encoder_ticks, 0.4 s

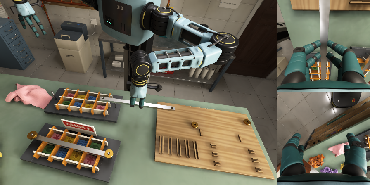R joints 123 84 -109 118 -80 101 125, 383 -360 1096, 0 0 -100, 0 100 0, 112, tips 19 -66 131, 19 66 131, -19 66 131, -19 -66 131. L joints 88 89 -95 132 -94 86 73, 341 325 979, -2 1 -100, 87 50 -1, 11, tips 19 14 130, 19 -13 131, -19 -14 131, -19 14 130. Torso joints 743. Base. Camera 677 536 1500, -56 -35 -75, -60 80 7
3451,3005,811,3394,1135,3199,3466,112,19,-66,131,19,66,131,-19,66,131,-19,-66,131,3054,3060,967,3552,973,3029,2881,11,19,14,130,19,-13,131,-19,-14,131,-19,14,130,743,0,0,2048

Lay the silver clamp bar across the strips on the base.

3451,3008,811,3396,1135,3199,3465,112,19,-66,131,19,66,131,-19,66,131,-19,-66,131,3075,2702,965,3430,1002,3027,3119,0,19,-10,118,19,23,107,-19,20,108,-19,-21,108,744,0,0,2048
